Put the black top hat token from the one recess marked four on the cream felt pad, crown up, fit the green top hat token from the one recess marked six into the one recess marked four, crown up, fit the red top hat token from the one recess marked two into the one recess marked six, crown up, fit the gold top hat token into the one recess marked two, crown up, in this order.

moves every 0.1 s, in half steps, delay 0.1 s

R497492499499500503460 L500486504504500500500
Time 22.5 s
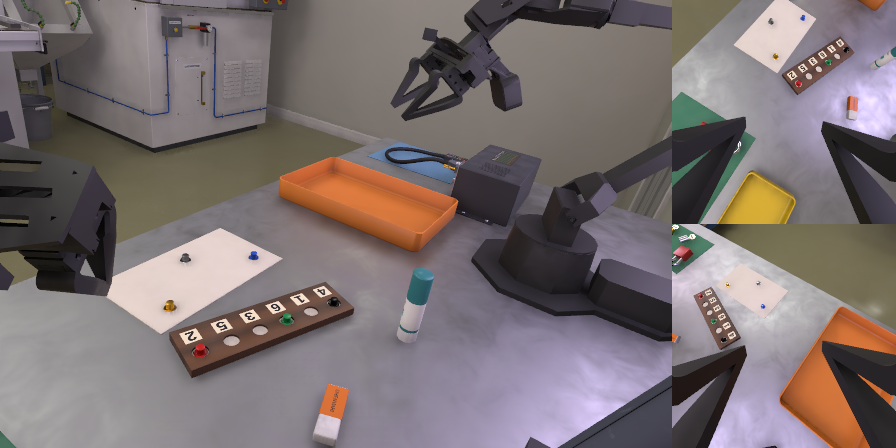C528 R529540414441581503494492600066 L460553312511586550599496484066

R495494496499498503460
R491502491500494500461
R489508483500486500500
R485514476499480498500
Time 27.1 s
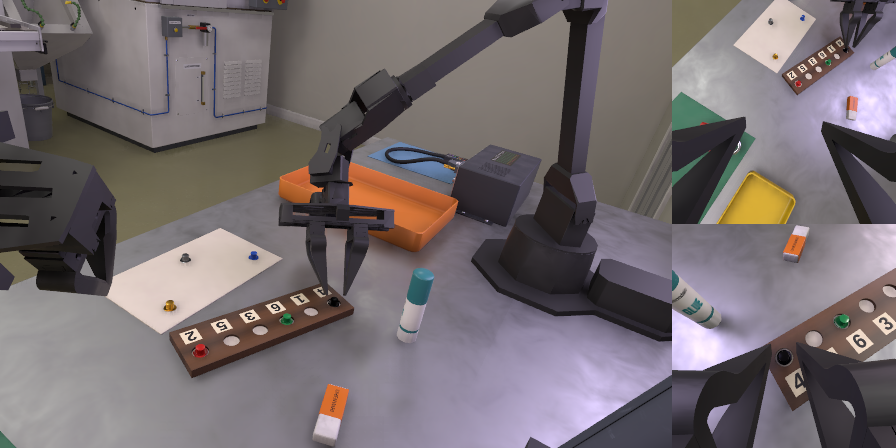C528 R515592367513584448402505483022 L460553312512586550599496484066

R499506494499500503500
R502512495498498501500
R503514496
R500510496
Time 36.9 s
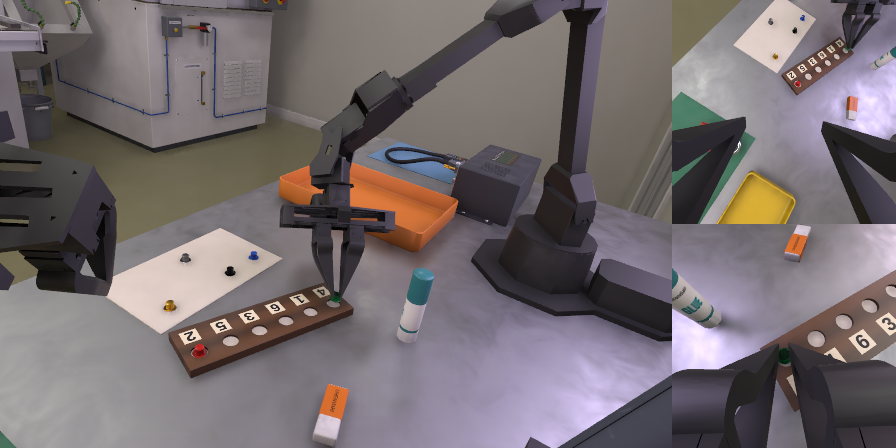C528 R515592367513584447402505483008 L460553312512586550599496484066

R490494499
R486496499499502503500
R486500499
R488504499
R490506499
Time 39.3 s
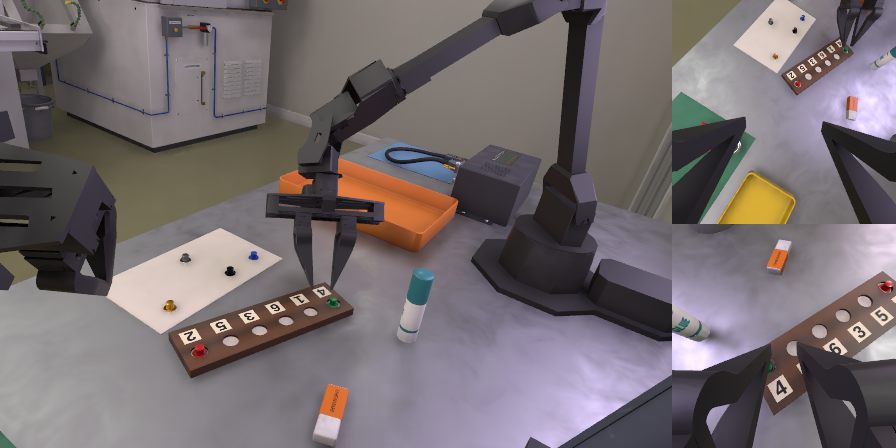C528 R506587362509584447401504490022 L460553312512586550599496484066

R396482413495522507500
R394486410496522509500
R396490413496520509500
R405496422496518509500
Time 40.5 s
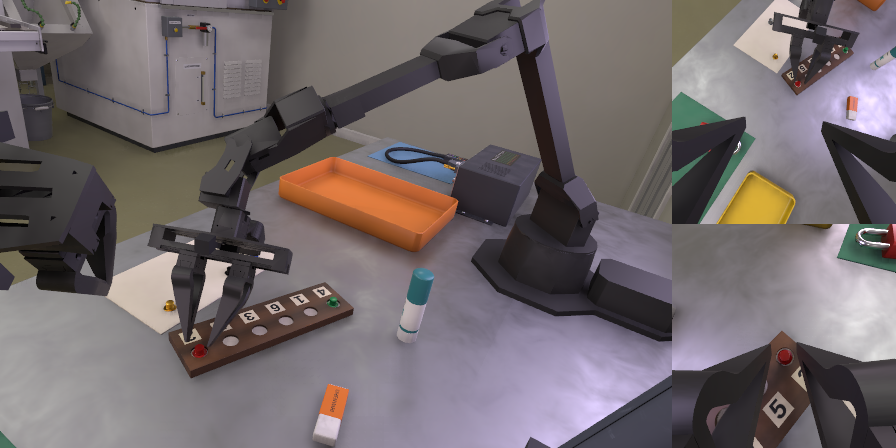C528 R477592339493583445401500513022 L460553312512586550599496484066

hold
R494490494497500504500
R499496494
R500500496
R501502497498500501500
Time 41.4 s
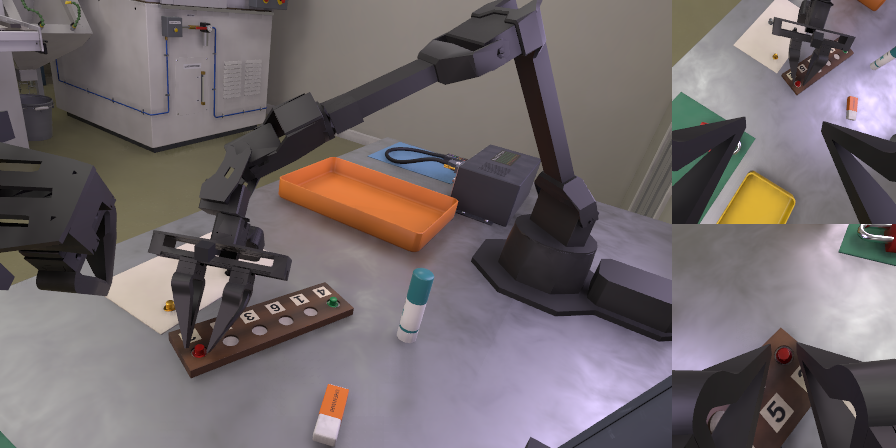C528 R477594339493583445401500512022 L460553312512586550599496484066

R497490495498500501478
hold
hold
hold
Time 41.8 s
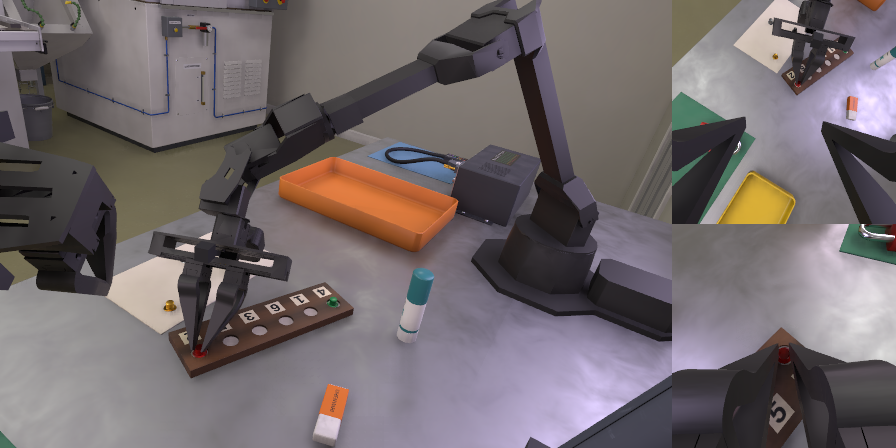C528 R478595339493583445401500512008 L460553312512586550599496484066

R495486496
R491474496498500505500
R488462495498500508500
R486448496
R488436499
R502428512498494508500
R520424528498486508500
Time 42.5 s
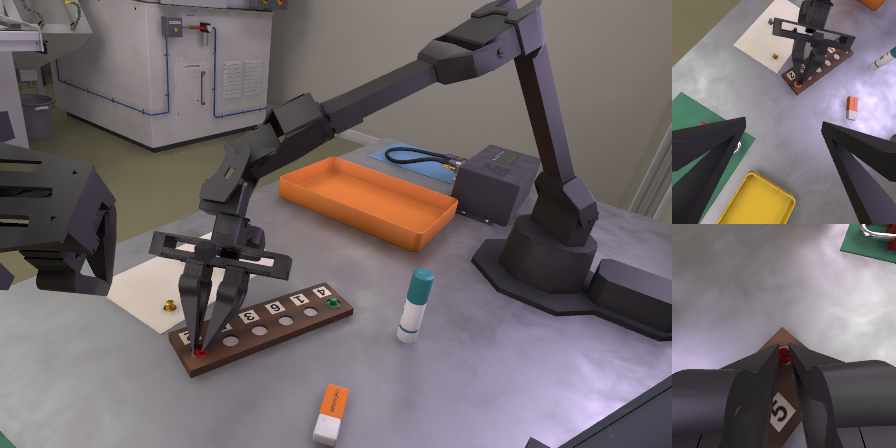C528 R478593339494583445401501512008 L460553312512586550599496484066

R546434550498476505500
R566448567501470502500
R572460570500468500500
R572470566500470500500
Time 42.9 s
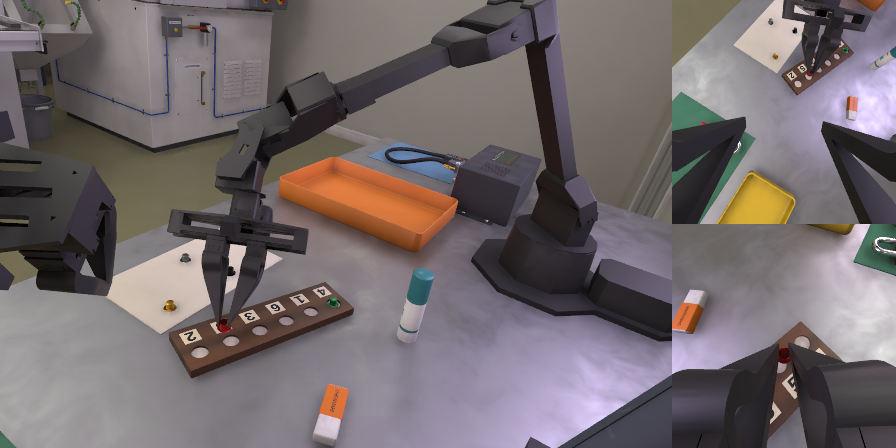C528 R486588346502584445400502498008 L460553312512586550599496484066

R564482554498474501500
R552492545498478501500
R534504529498486501500
R519512519498492501500
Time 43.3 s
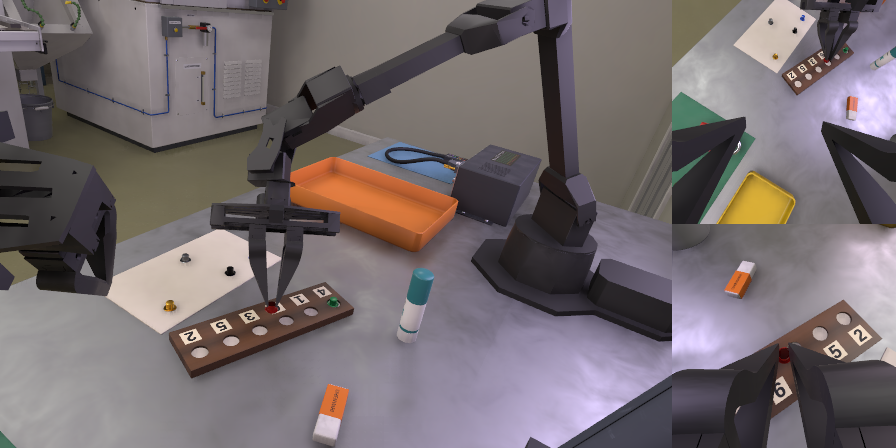C528 R497590355513583446402504483008 L460553312512586550599496484066

R507508510498498501500
hold
hold
hold
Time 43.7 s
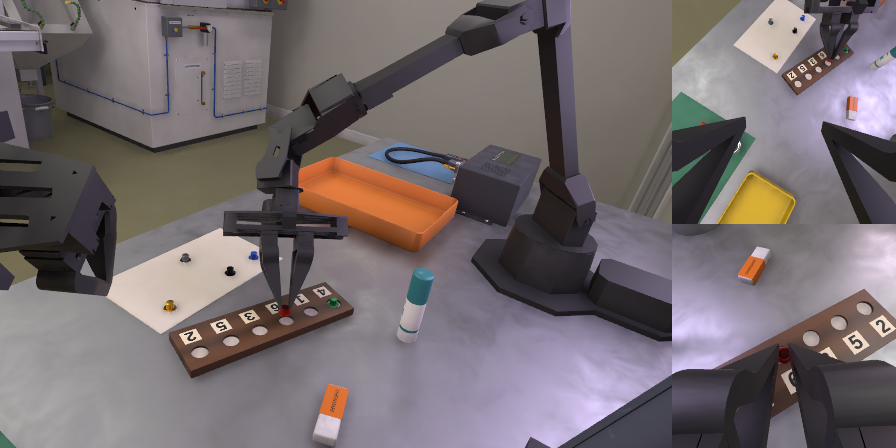C528 R499592357514583446402505481008 L460553312512586550599496484066

R497492495499500503500
R500492491
R503500489
R508508489
R506510490498498501500
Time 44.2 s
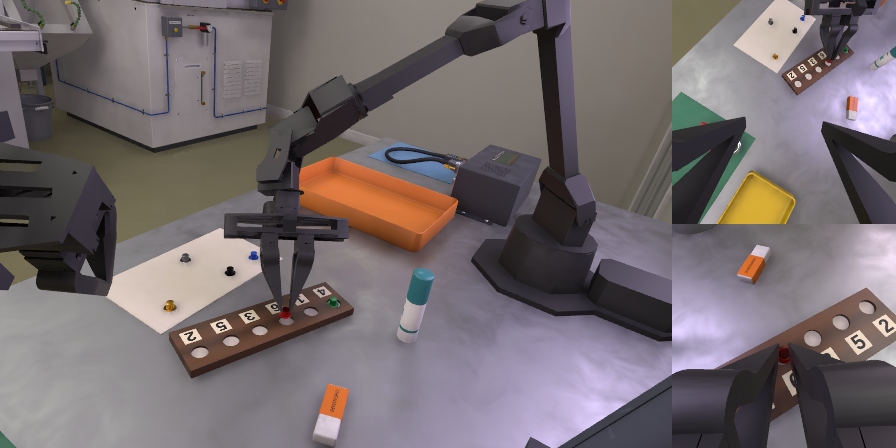C528 R500593356514583447402504481008 L460553312512586550599496484066

R503508494
R500504496
hold
hold
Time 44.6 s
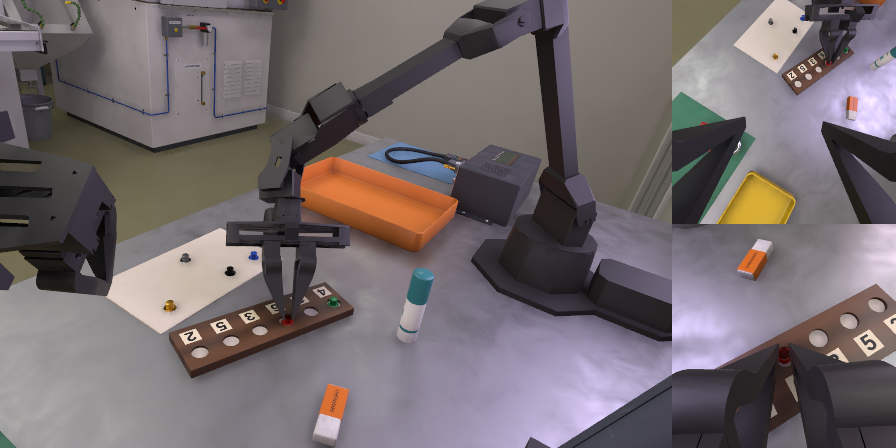C528 R500595356515583447402505480008 L460553312512586550599496484066

hold
R495484496497500504514
R493476495498500505500
R493472495
hold
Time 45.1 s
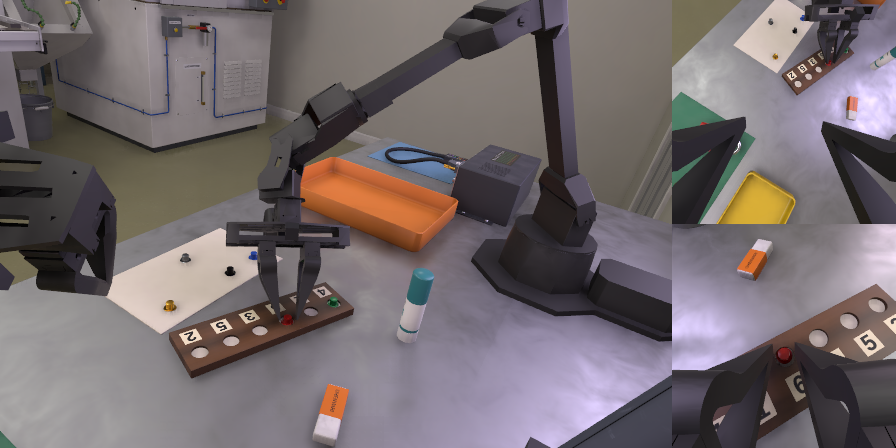C528 R500595356515583447402505480022 L460553312512586550599496484066

hold
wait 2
R490462494
R490450494499502507500
R478438494499508510500
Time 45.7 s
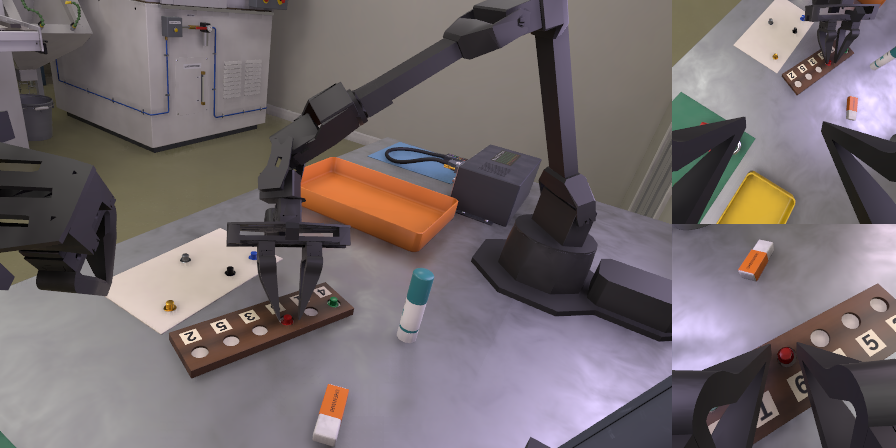C528 R501594356516583447402506480022 L460553312512586550599496484066

R460432494497514511500
R443444495497522511500
R428458498498530508500
R416468500496538509500
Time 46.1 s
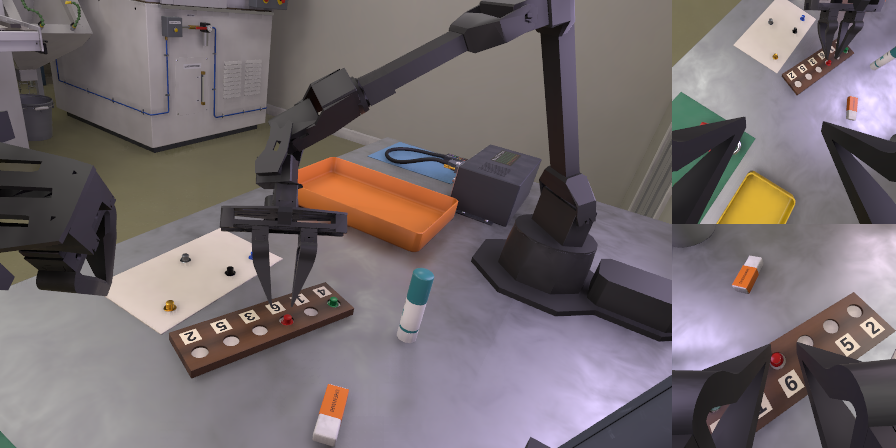C528 R495589355509583446401505491022 L460553312512586550599496484066

R408476502496544509500
R404482504496546509500
R402482503496546509500
R404486500497542511500
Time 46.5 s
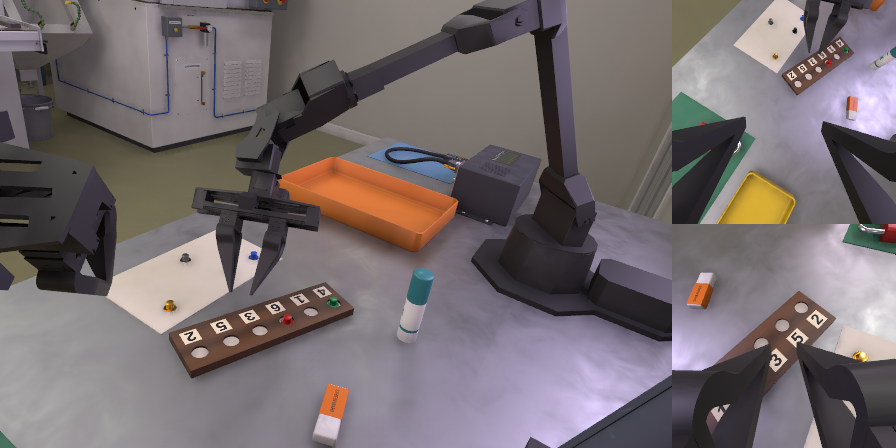C528 R482587356494583445401503515022 L460553312512586550599496484066

R410490497497540511500
R417496495497536511500
R427500492496532509500
R438504490496526509500
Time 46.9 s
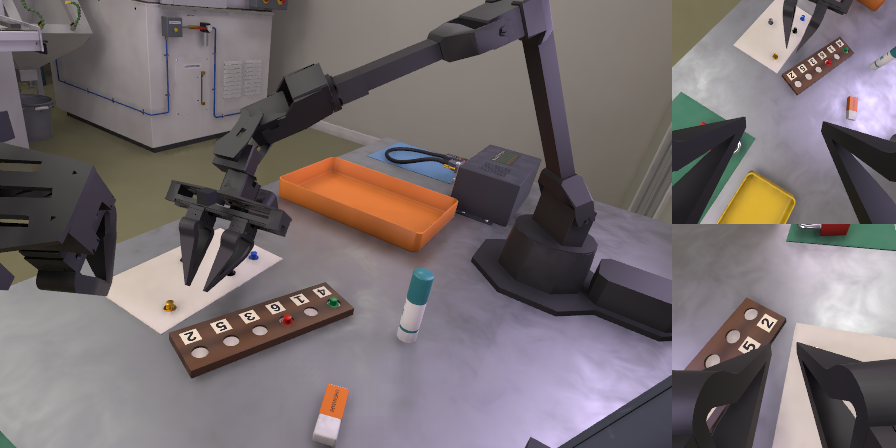C528 R470589356480582447407500536022 L460553312512586550599496484066

R449506489495520507500
R461506491498512508500
R471504493
hold
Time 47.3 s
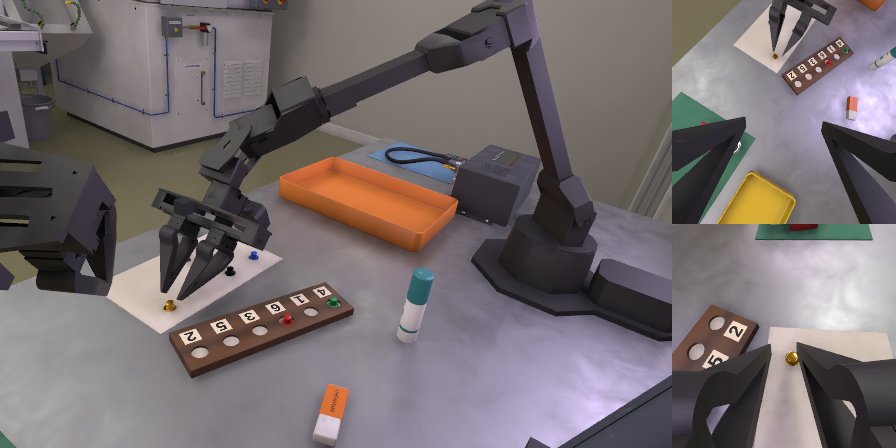C528 R465593356474582448410499543022 L460553312512586550599496484066

R485490492
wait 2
R489484497
R489486501497500504500
R486490503497502504500
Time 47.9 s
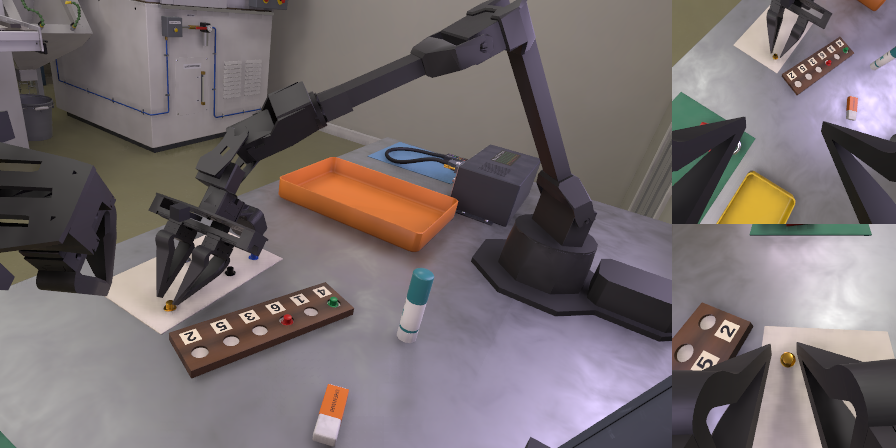C528 R464594356474582448410499544022 L460553312512586550599496484066

R484494504
R487496505
R490498503
R492496502
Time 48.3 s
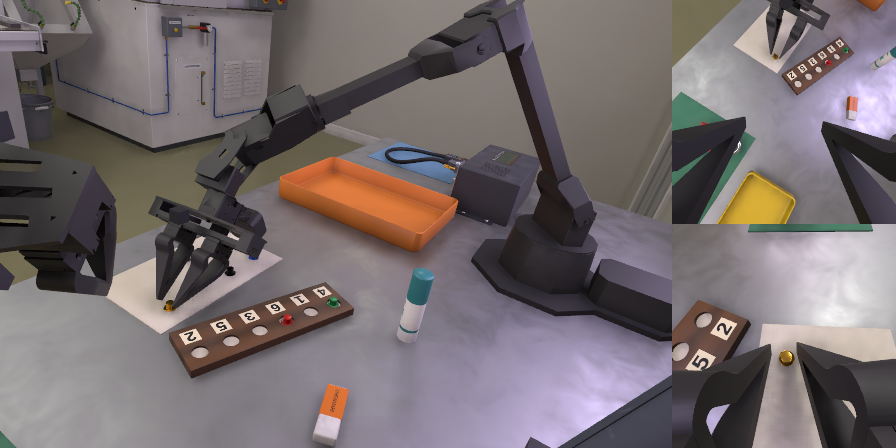C528 R464595356474582448410499544022 L460553312512586550599496484066

hold
hold
hold
R495492503498502501478
hold
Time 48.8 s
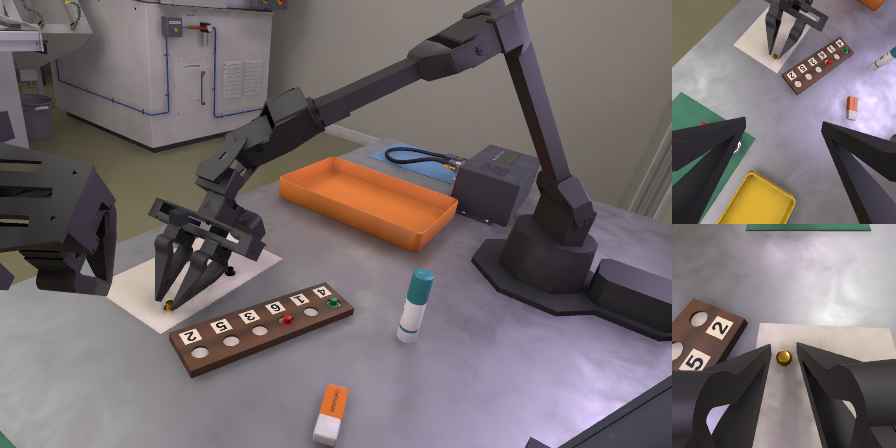C528 R464596356473581448410498544022 L460553312512586550599496484066

hold
hold
hold
hold
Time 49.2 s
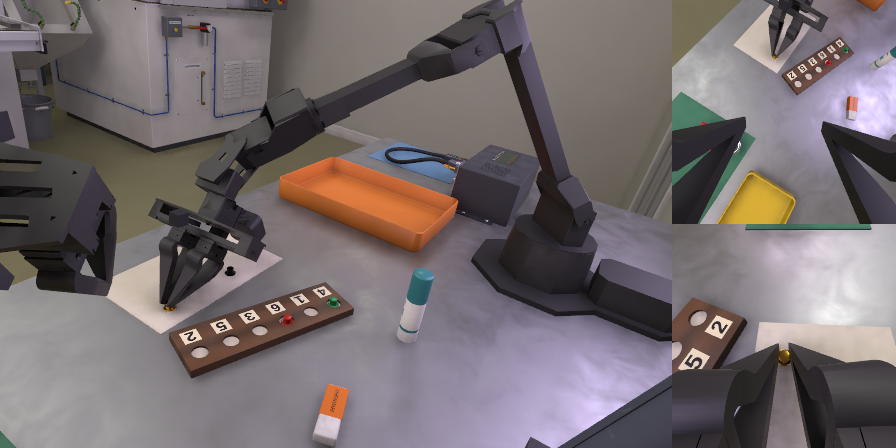C528 R464596356473581448410499544008 L460553312512586550599496484066

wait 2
R493476499500500504500
R493464499498500505500
R492452498499500507500
R492440498
R495426491498498508500
R501414481499492510500
R510414465499482510500
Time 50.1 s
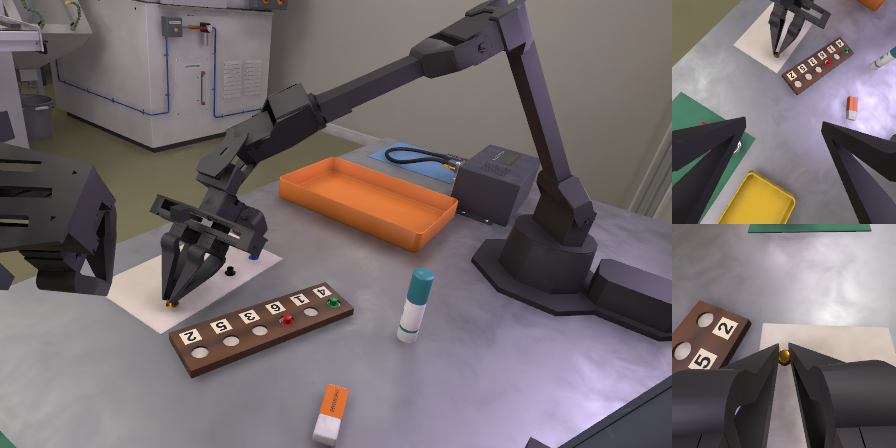C528 R465593356474582448410500544008 L460553312512586550599496484066

R522422449500474509500
R534440436499468507500
R538456432498466505500
R537470434497468504500
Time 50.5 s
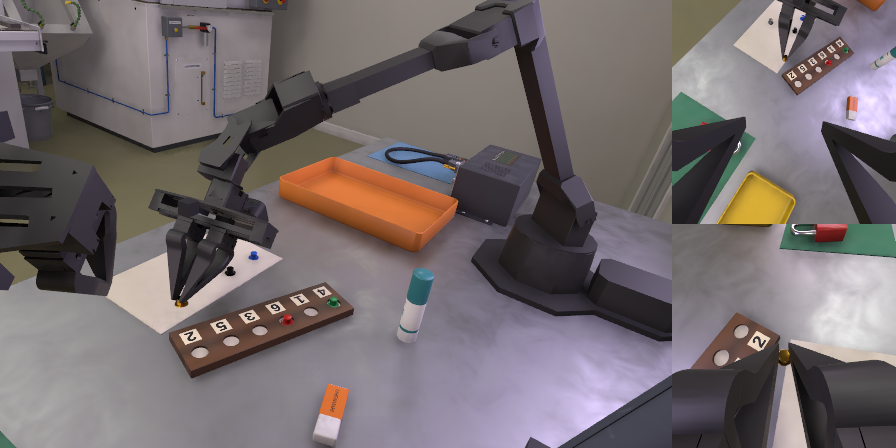C528 R471589348484582446404500529008 L460553312512586550599496484066

R532480442496472502500
R528492451496478502500
R523504458498482501500
R516512471498488501500
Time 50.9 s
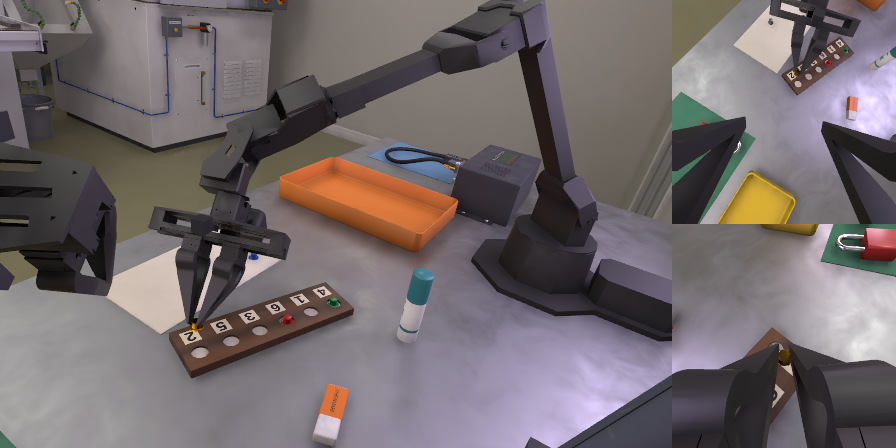C528 R476590341492582443401501516008 L460553312512586550599496484066

R510512481
R503506489
hold
hold
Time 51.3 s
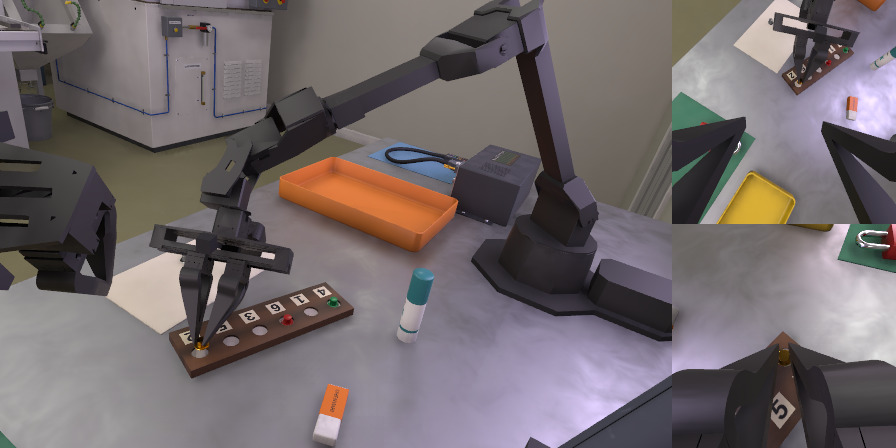C528 R478593339494582443401501512008 L460553312512586550599496484066

hold
R494490494
R489490492497500504500
R488492491
R487494489
